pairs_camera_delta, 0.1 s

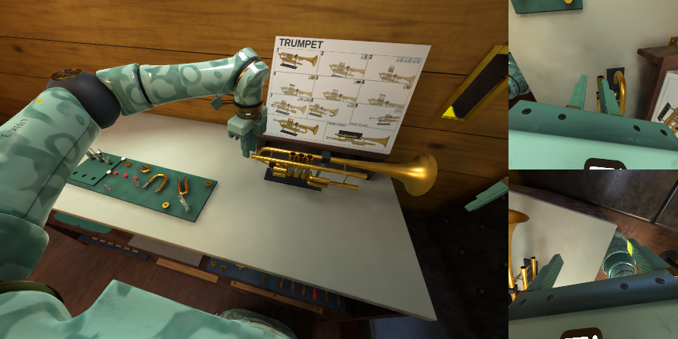R 423 108 285, 0 68 74, 26 71 -65, 110. L -14 -57 519, 0 67 74, 55 -62 56, 22. Base. Head 15 48. Camera 525, 0 -67 -74

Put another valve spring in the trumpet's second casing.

R: position x=+0 y=+0 z=+0 rotation rx=+0.0 ry=+0.1 rz=-0.1 | L: position x=-63 y=+12 z=+12 rotation rx=-0.5 ry=-0.7 rz=+0.0 | base forward=+0 left=+0 turn_left=+0.0 | head pan=-0.2 tilt=+0.0
